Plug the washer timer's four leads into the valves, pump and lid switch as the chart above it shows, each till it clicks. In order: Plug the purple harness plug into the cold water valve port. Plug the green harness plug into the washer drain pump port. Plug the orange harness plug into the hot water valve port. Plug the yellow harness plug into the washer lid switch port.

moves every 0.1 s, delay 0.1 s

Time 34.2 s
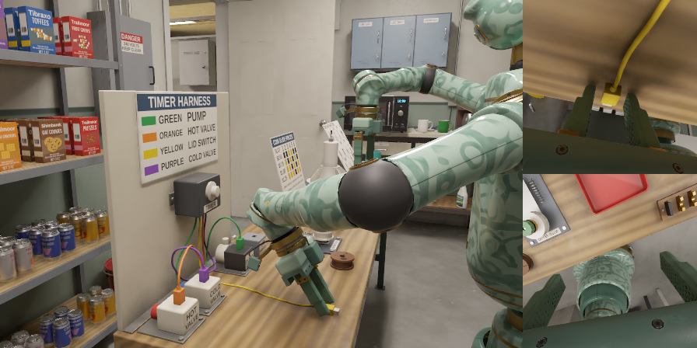C511 R577548535500600500552500586110e636487576 L533600421551584479538500593034e539531372

hold
hold
L500499500500500500466
hold
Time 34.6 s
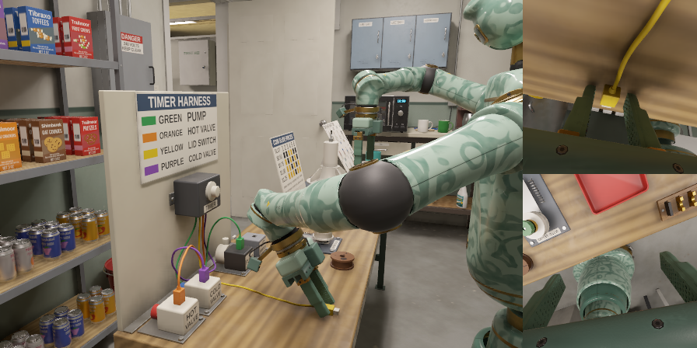C511 R577548535500600500552500586110e636487576 L534600421550584479538500593031e539532372

hold
hold
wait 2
L499487503502500505500
L497474508505500512500
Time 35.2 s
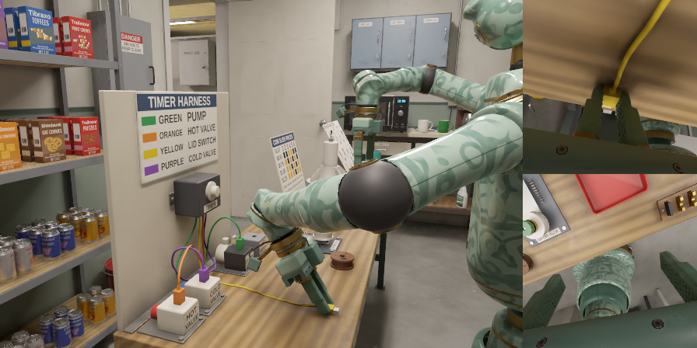C511 R577548535500600500552500586110e636487576 L533600421550584479538500593017e539532372

L493467518508500518500
L489467527509499522500
L483470538510499524500
L480474545510500524500
